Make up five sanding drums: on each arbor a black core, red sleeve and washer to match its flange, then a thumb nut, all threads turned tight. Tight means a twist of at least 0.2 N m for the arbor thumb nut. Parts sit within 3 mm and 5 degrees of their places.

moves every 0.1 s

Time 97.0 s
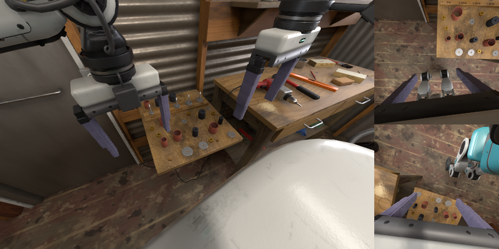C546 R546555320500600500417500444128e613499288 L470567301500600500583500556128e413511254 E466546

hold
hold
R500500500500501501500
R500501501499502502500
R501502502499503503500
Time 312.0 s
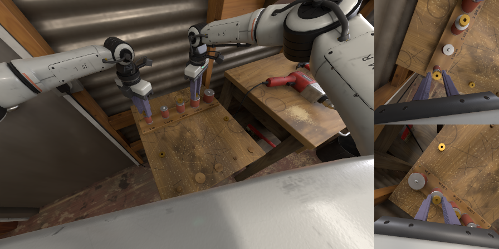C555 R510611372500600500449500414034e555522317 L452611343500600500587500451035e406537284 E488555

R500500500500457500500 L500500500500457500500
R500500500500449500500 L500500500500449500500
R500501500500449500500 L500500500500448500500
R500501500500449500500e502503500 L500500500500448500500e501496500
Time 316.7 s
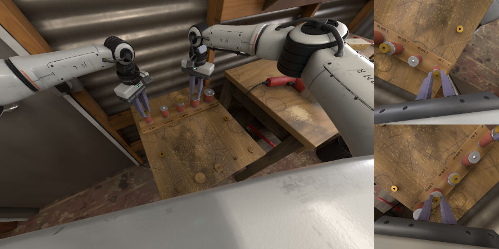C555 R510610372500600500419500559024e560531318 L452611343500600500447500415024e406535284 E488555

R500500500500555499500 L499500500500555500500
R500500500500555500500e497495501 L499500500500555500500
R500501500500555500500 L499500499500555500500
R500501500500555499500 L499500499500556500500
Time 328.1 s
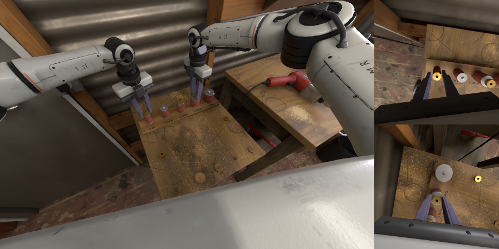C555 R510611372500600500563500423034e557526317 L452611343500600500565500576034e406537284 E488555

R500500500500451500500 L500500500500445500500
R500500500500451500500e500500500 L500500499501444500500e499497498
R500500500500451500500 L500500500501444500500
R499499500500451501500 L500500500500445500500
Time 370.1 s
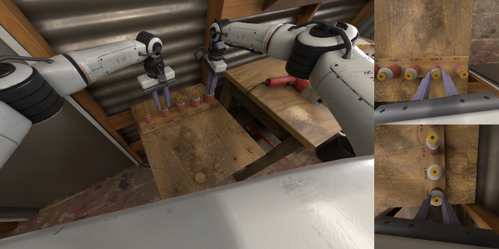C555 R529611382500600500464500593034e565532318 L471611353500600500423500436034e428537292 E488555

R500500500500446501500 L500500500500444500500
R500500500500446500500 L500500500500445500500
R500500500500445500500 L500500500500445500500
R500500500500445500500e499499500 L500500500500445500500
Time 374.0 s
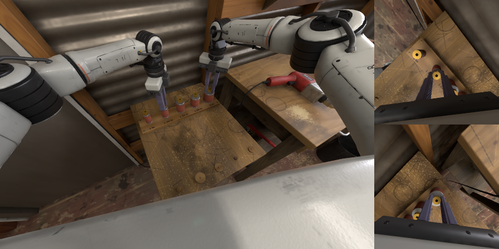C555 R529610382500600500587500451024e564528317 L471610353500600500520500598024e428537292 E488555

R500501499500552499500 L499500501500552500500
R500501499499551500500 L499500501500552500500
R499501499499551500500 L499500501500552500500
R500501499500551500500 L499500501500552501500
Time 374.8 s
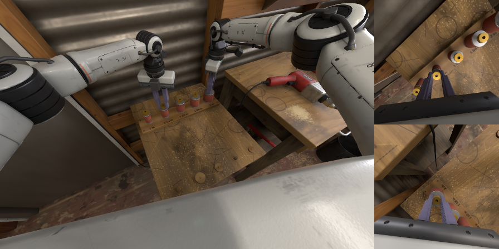C555 R529610382500600500453500412024e563526318 L471610353500600500598500481024e428538292 E488555

R500500500500530500500 L499500500500530500500
L499500500500510501500
hold
R500500500500500500500 L502500500500500500500
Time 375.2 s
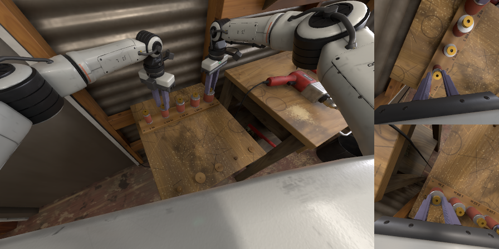C555 R529610382500600500431500427034e563526317 L471610353500600500590500455034e428538292 E488555

hold
hold
hold
R500500500500477500500e499498500 L500500500500477500500
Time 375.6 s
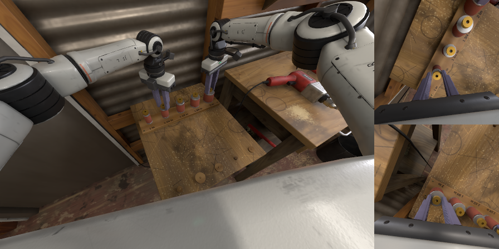C555 R529610382500600500434500425034e563526317 L471610353500600500591500459034e428538292 E488555

R500500500500454500500 L500500500500454500500
R499500500500445500500 L500500500500445500500
R500500500500445500500 L500501500500445500500
R500500500500445500500 L500500500500445500500
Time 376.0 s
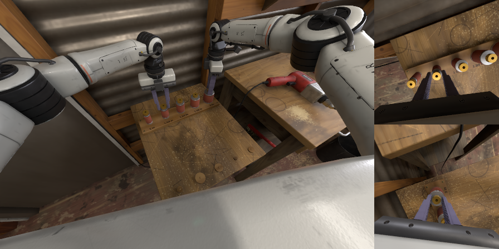C555 R529611382500600500509500400034e563527317 L471611353500600500592500538034e428538292 E488555

R501500500500445500500 L500500500501444500500
R500500500500445500500 L500500500501444500500
R500500500500445500500 L499500500500445500500
R500500500500445500500 L500500500500445499500
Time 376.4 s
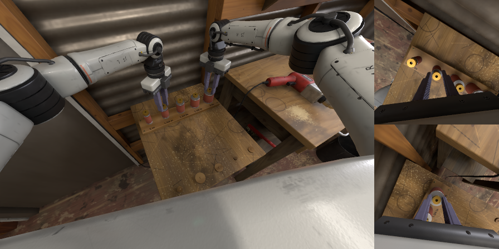C555 R529611382500600500580500440034e564529317 L471611353500600500534500594034e428538292 E488555

R500500500500445501500 L500500500500444499500
R500500500500445500500 L500500500500444500500
R500500500500445500500 L500500500500445500500
R500500500500445500500 L500500500500445500500
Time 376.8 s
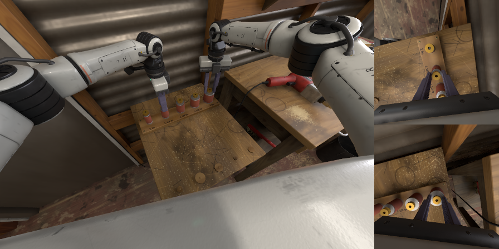C555 R529611382500600500598500518034e565530318 L471611353500600500453500588034e428538292 E488555

R500500500500446500500 L500500500500445500500
R500500500500445500500e499500500 L501500500500445500500e501496499
R500500500499445501500 L500500500500444500500
R500500500500445501500 L500499500500444500500
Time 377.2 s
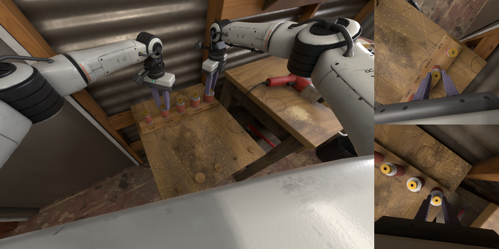C555 R529611382500600500554500584034e565531318 L471611353500600500403500524034e428537292 E488555

R500501500500445500500 L500500500500445500500
R500500500500445500500 L500500500500445500500
R499500500500445500500 L500500500500445500500
R500500500500445500500 L500500500500445500500
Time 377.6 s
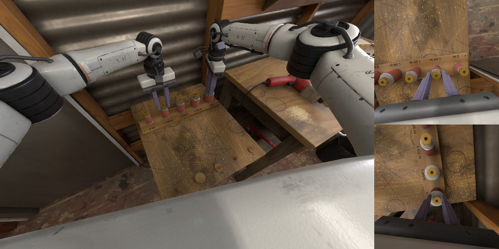C555 R529611382500600500474500597034e566532318 L471611353500600500417500445034e428537292 E488555

R500500500500445500500 L500500500500444501500
R501500500500445500500 L500500500500444501500
R500500500500445500500 L500500500500445500500
R500500500499446500500 L499500500500445500500
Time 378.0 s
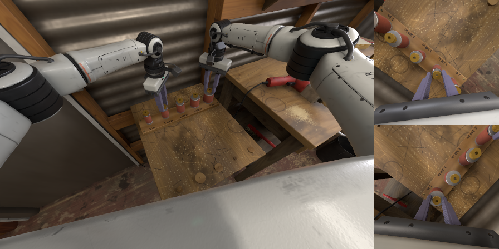C555 R529611382500600500411500546034e566533318 L471611353500600500485500401034e428537292 E488555

R500500500499445500500 L499500500500445500500
R500500500500445500500e499498500 L500500500500445500500e500499500
R501500500500449500500 L500500499500448500500
R500500500500468500500 L500500499500467500500
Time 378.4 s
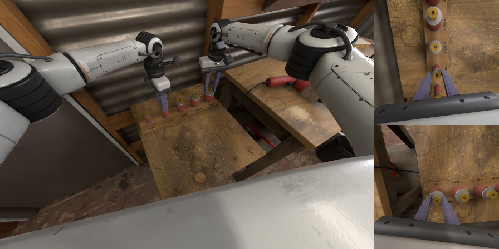C555 R529611382500600500404500472034e566533318 L471611353500600500558500419034e428536292 E488555

R500501500500488500500
hold
R500500500500501500479 L500500500500500500480
hold
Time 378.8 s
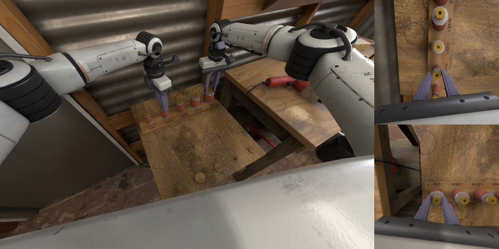C555 R529611382500600500405500468034e566533318 L471611353500600500562500421034e428536292 E488555

hold
hold
L500500501
hold
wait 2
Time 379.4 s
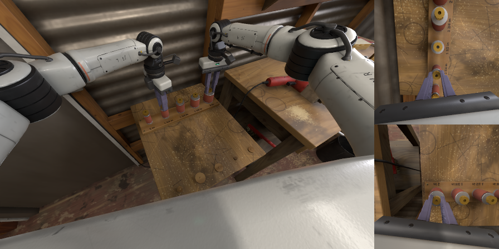C555 R529611382500600500405500469024e566533318 L471611353500600500562500421024e428536292 E488555

R499500500500523500500 L500500501500523500500
R499500500500546500500 L500500501500546500500
R500500500500554500500 L500500501500555500500
R500500500500554500500 L500500501500556500500
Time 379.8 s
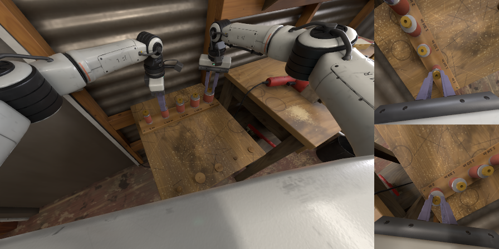C555 R529611382500600500405500532024e566533318 L471611353500600500502500400024e428537292 E488555

R500500500500555500500 L500500501500556500500
R500500500500555499500 L500500501500556500500
R500500500500555499500 L500500500500556500500
R500500500500555500500 L500500500500555500500
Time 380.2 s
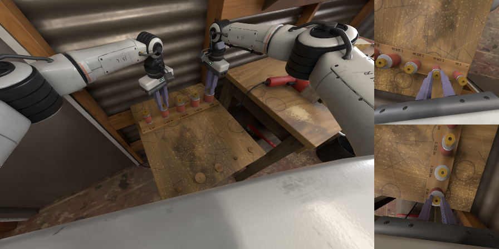C555 R529611382500600500459500591024e566533318 L471611353500600500427500432024e428537292 E488555

R500500500500555500500e498494500 L500500500500555500500
R500500500500555500500 L500500500500556500500
R500500500500555499500 L500500500500556500500
R500500500500555499500 L499500500500555500500
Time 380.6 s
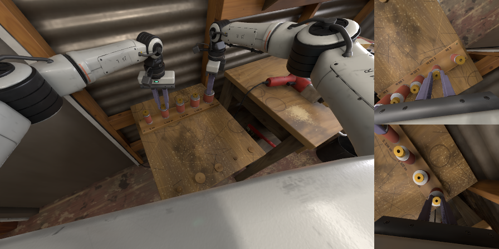C555 R529611382500600500539500592024e565531318 L471611353500600500400500508024e428537292 E488555

R500500499500555500500 L499500500499555500500
R500500499500555500500 L499501500499555500500
R500501499500555500500 L499501500500555500500
R500501499500555500500 L499502500500556500500
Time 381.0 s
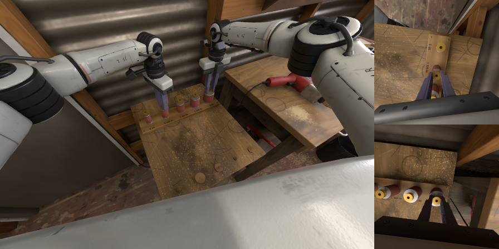C555 R529611382500600500594500533024e565530318 L471611353500600500439500579024e428537292 E488555

R500502499500555499500 L499503500500556500500
R500503499499555499500 L499503500500555500500
R500503499499555500500 L499504500500555500500
R500503499500555500500 L499503501500556500500
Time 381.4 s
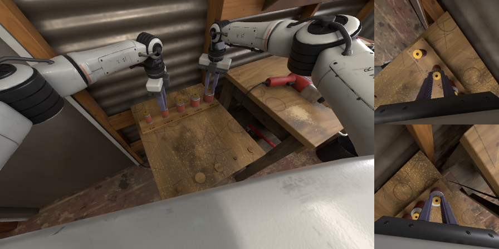C555 R529611382500600500588500453024e564530318 L471611353500600500518500598024e428538292 E488555

R500503500500555500500 L499503501500556500500
R500502500500555500500 L499502501500555501500
R500501500500555499500e495493500 L499501501500555501500
R500500500499556500500 L499500501500556500500
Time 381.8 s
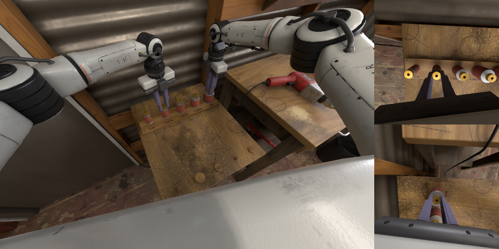C555 R529612382500600500536500407025e564528318 L471611353500600500579500562024e428538292 E488555

R500499500499556500500 L499500501500556500500
R501499500500556500500 L499500500500556500500
R500499500500555499500 L500500499500556501500
R500499500500552500510 L499500500500552500510
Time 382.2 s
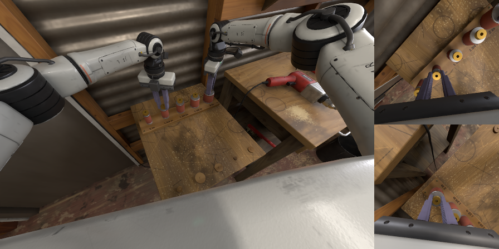C555 R529611382500600500447500415025e563527317 L471611353500600500597500474026e428538292 E488555

R499499500500533500509 L499500500500533500509
R500499500500512500500 L499500500
hold
L501500500500501500500
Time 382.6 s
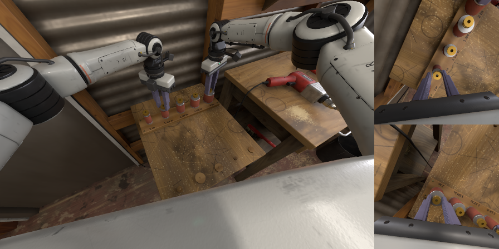C555 R529611382500600500432500427034e563526317 L471611353500600500590500456035e428538292 E488555

L501500500
hold
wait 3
R503480494 L503479494
R507460486500500500530 L507459487500500500530
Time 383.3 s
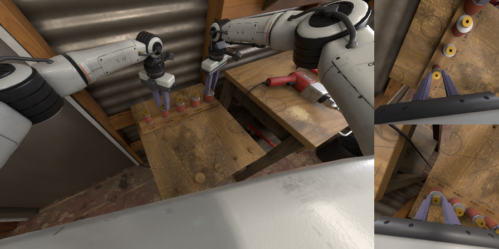C555 R529608381500600500432500427034e565523316 L472608352500600500590500456034e427536291 E488555

R511453478 L511454478
R514461471 L514462471
R516466469e528459480 L516467468
R517470468e518454476 L516470468
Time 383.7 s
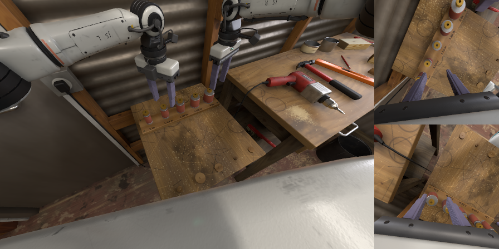C555 R535591370500600501432501427064e578507310 L477590341500600500590500456064e422527290 E488555

R514478474e511465480 L512479475
R509489483e506480487 L508490483
R504497492e501491495 L505497492
hold
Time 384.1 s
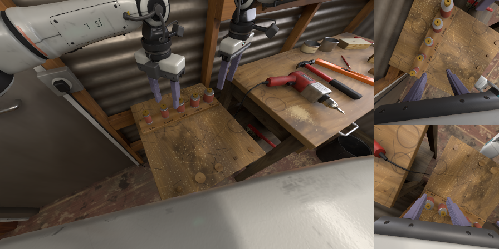C555 R539584362500600501432500427064e582496304 L481584333500600500590500456064e420523289 E488555

R500500500 L500500500
L500501500500500500500
hold
hold
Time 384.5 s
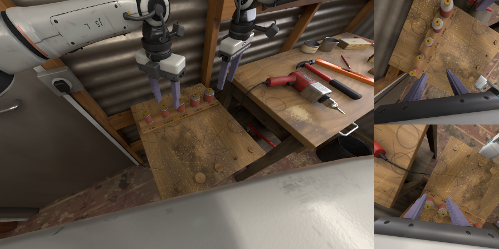C555 R539584362500600500432500427064e582496304 L481584333500600500590500456064e420524289 E488555

hold
hold
hold
hold
